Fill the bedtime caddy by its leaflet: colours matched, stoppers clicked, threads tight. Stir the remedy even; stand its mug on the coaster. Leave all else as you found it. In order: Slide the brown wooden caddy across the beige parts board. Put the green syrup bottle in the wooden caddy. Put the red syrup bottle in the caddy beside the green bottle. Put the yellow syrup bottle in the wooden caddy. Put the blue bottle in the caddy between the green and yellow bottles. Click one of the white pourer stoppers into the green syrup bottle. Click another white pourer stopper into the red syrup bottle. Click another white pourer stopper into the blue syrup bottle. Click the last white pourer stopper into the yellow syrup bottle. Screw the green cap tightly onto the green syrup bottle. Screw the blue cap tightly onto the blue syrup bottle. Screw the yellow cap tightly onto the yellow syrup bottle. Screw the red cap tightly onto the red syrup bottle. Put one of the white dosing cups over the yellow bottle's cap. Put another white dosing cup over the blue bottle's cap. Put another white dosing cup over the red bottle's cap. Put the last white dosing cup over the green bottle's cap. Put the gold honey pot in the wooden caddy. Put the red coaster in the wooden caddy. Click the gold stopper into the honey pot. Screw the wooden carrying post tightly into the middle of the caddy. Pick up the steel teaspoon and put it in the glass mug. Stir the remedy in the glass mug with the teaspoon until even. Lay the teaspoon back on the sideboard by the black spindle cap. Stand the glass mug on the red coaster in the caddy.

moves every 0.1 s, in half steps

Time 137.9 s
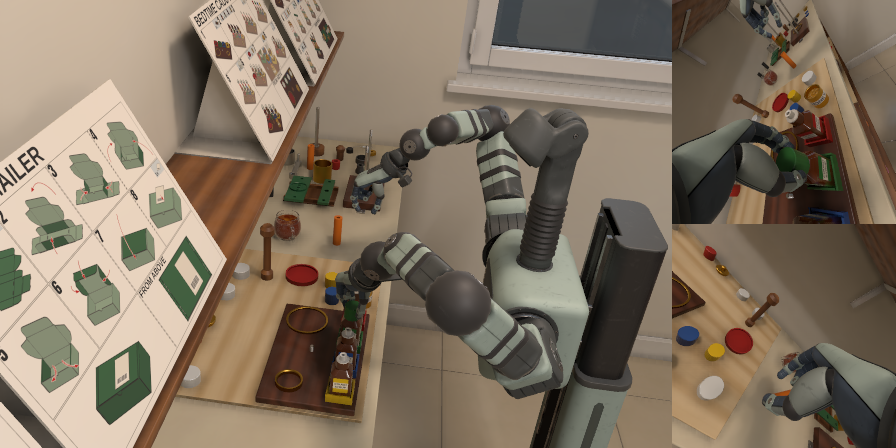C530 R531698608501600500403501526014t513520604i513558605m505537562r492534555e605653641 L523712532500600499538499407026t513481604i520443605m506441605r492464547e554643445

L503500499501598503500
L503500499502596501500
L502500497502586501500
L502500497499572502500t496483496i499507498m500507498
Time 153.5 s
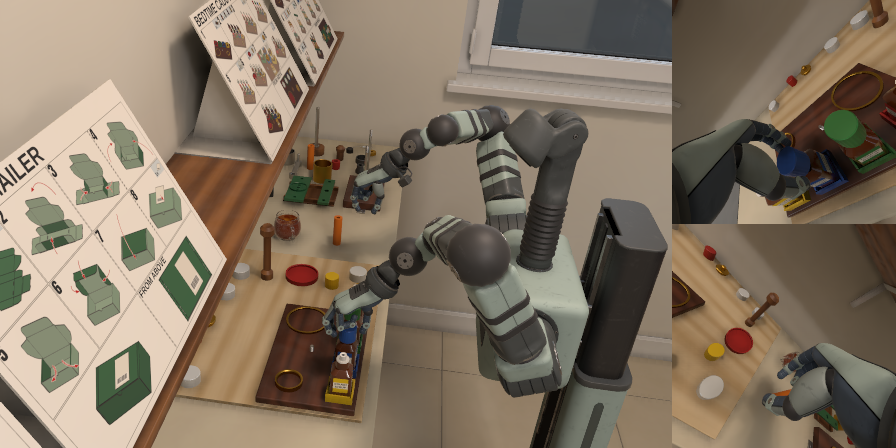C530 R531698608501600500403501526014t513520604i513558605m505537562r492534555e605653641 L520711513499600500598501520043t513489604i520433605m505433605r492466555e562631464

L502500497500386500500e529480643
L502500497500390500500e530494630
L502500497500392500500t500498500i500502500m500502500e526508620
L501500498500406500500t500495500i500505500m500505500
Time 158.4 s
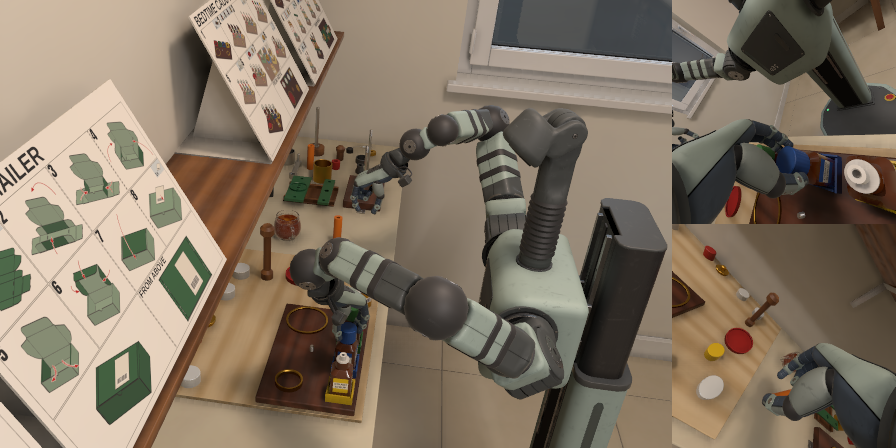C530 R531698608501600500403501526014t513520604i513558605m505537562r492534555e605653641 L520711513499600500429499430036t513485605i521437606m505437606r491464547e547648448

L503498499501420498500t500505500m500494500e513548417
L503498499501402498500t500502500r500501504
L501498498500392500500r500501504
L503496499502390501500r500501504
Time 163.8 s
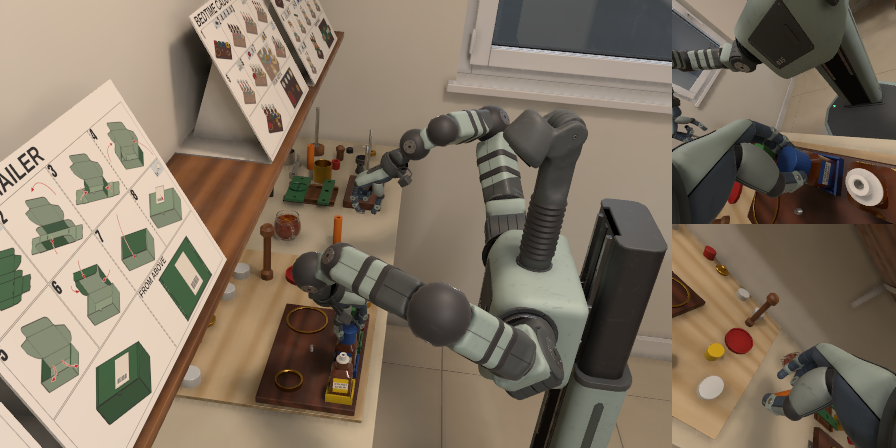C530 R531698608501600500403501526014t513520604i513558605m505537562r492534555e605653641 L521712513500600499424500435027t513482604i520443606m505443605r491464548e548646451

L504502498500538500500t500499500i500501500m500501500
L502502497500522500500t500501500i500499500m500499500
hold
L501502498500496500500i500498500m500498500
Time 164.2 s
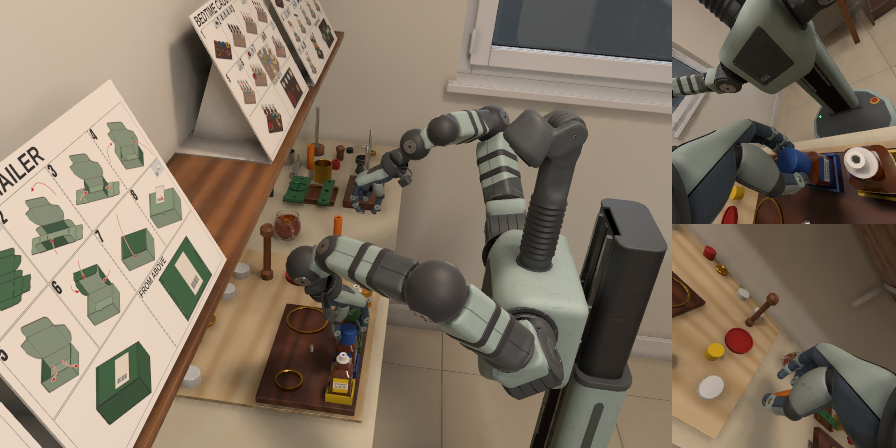C530 R531698608501600500403501526014t513520604i513558605m505537562r492534555e605653641 L521712513500600499416500446030t513484605i520441606m505442605r491464548e547645454

L501500498500484500500t500500499
L501498498500468500500t500504500i500495500m500495500
L501498498500450500500t500507500i500492500m500492500r500501504
L501498498502432501500e510538425
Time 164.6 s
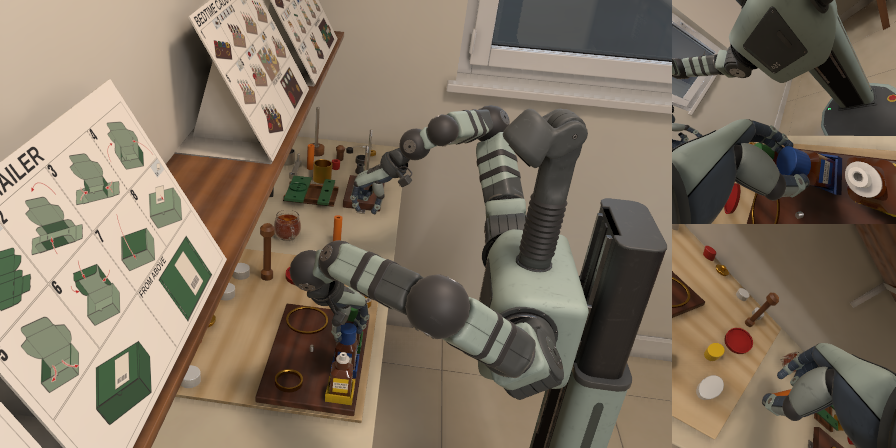C530 R531698608501600500403501526014t513520604i513558605m505537562r492534555e605653641 L520712513500600499430499428038t513488604i520436606m505437605r491464548e548648446

L501498498502418501500t500502500r500501505
L501498498502408501500t500499500r500501504
L503496499503402499500r500501503
L503496499501404498500r500501502
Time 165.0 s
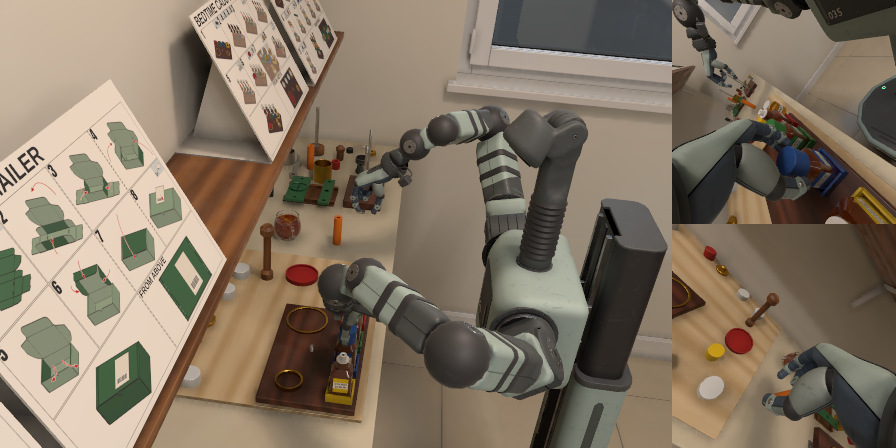C530 R531698608501600500403501526014t513520604i513558605m505537562r492534555e605653641 L520712513499600500490500400044t513489604i520433606m505433605r491466554e554655430

L502498501501406498500
L501500503500414500500t500496500i500504499m500504500e517490494
L500500500500430500500t500495500i500506499m500505500
L500498500500448500500m500505500
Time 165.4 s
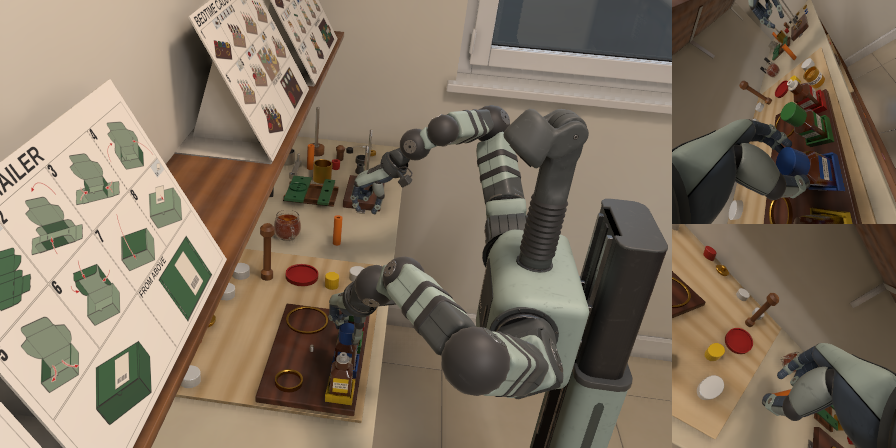C530 R531698608501600500403501526014t513520604i513558605m505537562r492534555e605653641 L520712513499600500551500414038t513486604i520436605m505436605r491466555e559653428

L500498500500468500500t499496500i500505500m500505500
L503500499500482500500t499496500m500505500
L503500499t500501500i500504500m500505500
Li500504500m500503500
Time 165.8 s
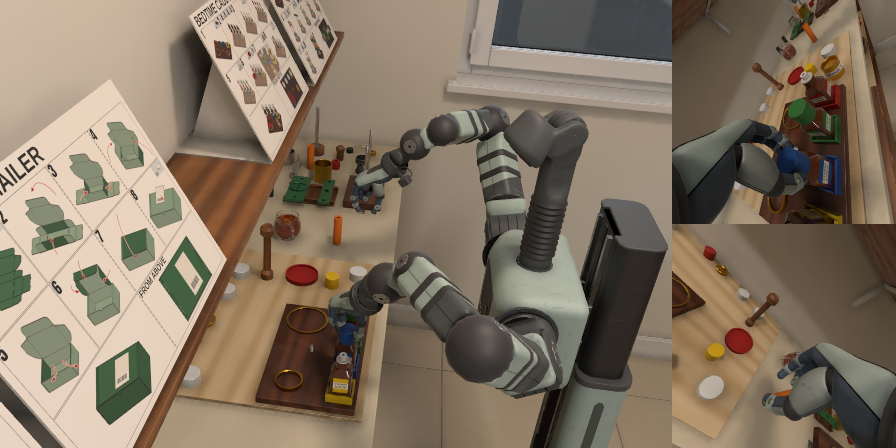C530 R531698608501600500403501526014t513520604i513558605m505537562r492534555e605653641 L520712513499600500564501423030t512484605i520441605m505441606r491466555e560650430

Li500504500m500500499
Li500504500
Lt500494499i499501499m500503499
Lt501489499i499503499m500506499r500500498
Lt501491499i499502499m500505499
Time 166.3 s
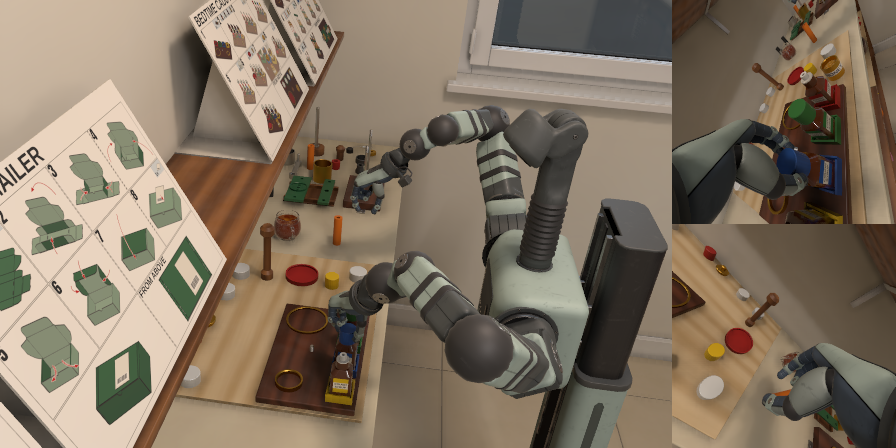C530 R531698608501600500403501526014t513520604i513558605m505537562r492534555e605653641 L520712513499600500564500423028t513484604i520443605m505443605r491466555e560650430

Lt501491499i499504499m500505499r500500497
L503498499500502500500t500490498i499505499m500506498
L503500499500514500500t500489498i499506499m500507498r500500498
L503500499499528502500r500500498
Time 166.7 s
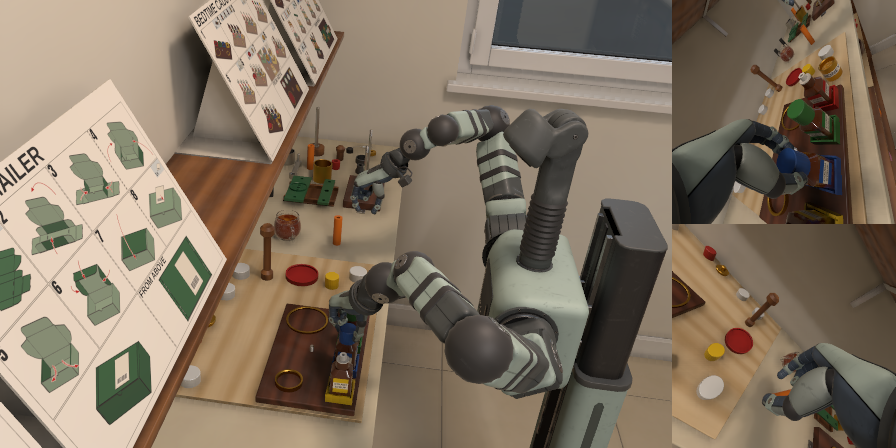C530 R531698608501600500403501526014t513520604i513558605m505537562r492534555e605653641 L520712513499600500558500419027t513483604i520444605m505443605r491466551e559652429

L503502499499550502500r500500498
L503504499499570502500r500499498
L504502498500586500500
L504502498500592500500t500487498r500499498
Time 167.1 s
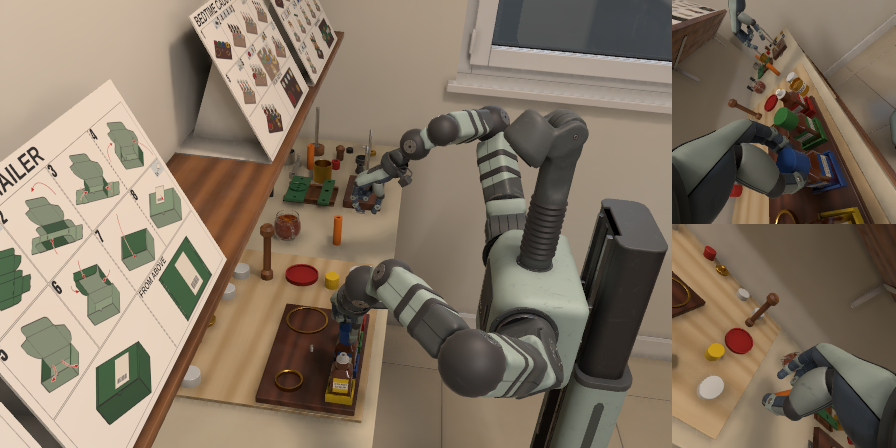C530 R531698608501600500403501526014t513520604i513558605m505537562r492534555e605653641 L520712513499600500517500401027t514483604i519444605m505443605r491465549e557655428

L504504498500586500500t499485497i500507498m500507497
L504502498500570500500t498484496i500508498m500508497r500499498
L505502499500550500500t496484496
L505502499500530500500t495485496m500507498r500499499
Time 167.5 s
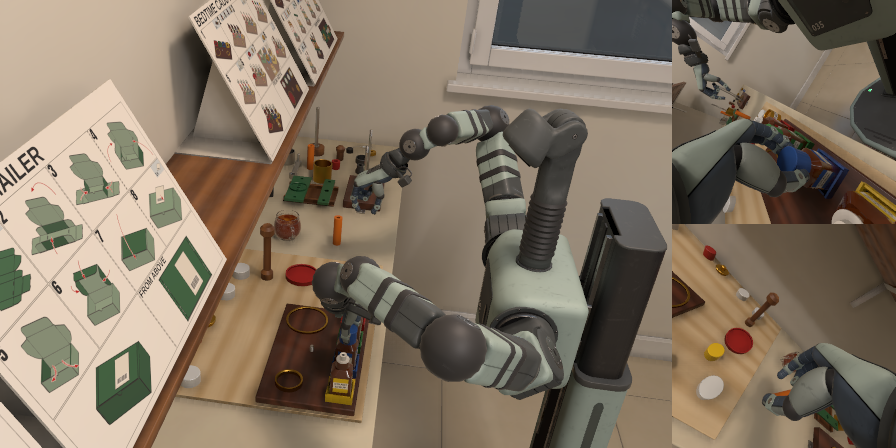C530 R531698608501600500403501526014t513520604i513558605m505537562r492534555e605653641 L520712513498600501465500406026t517483604i520443605m505445604r491464547e552654434

L504502498498516499500t494484496
L504502498
hold
Lt493485496
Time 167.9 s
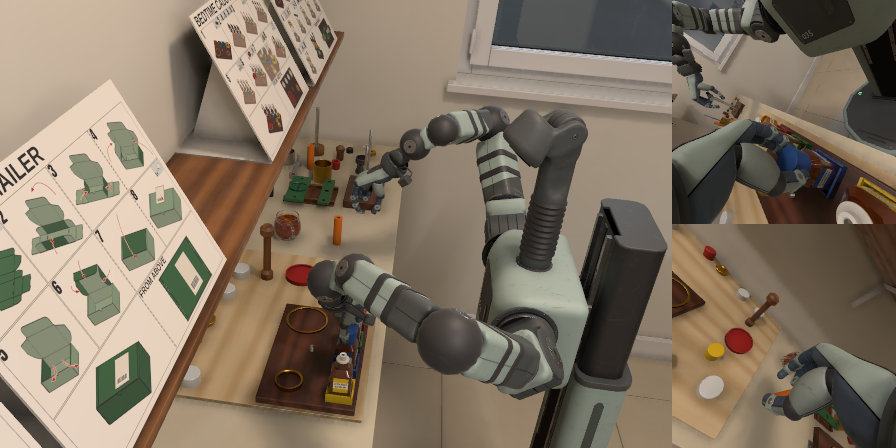C530 R531698608501600500403501526014t513520604i513558605m505537562r492534555e605653641 L521712513499600500459500409026t516483604i520443605m505445605r491464547e551653436

L504502498500498500500t495489498i499506499m500505499
L504500498500486500500t498497500i500502500m500501500e500510488
L504500498500476500500t500501500i500499500m500499500
L503500499500474500500
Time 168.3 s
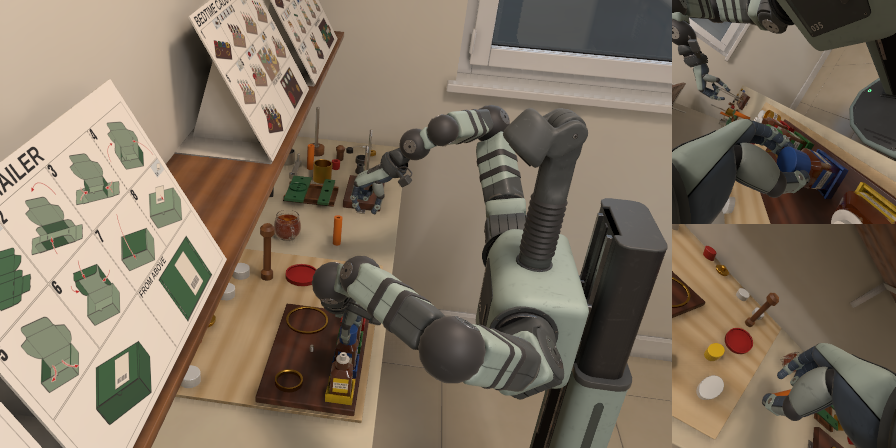C530 R531698608501600500403501526014t513520604i513558605m505537562r492534555e605653641 L521712513499600500470500405029t516484605i520442606m504443605r491464547e552654433

L503498499500478500500t501500500i500499500m500499500
L503498499500488500500t501501500i500499500
Lt501503500i500497500m500497500
Lt499506500i500491500m500490500r500501503
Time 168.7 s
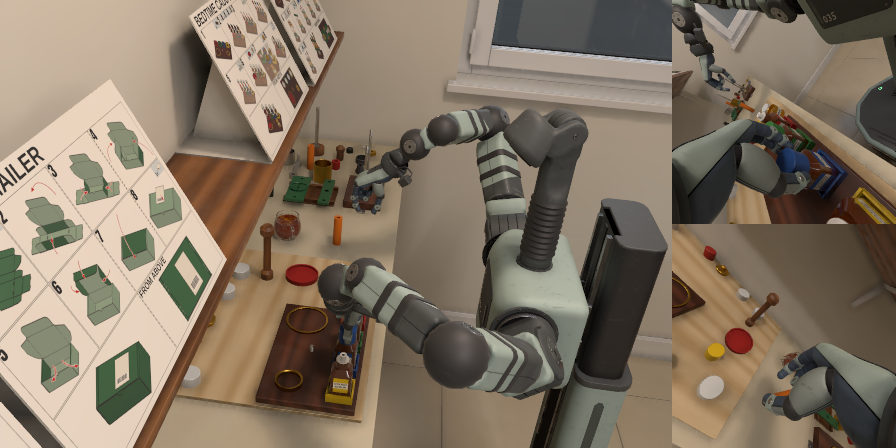C530 R531698608501600500403501526014t513520604i513558605m505537562r492534555e605653641 L521712513499600500478500403034t517486605i520440605m504440605r491464547e553655432

Lt498506500i500491500m501487500r500502505
Lt497503500m501492500r500502506
Lm501498500r500501505
L500496500499498502500t498500500i500498500r500500504
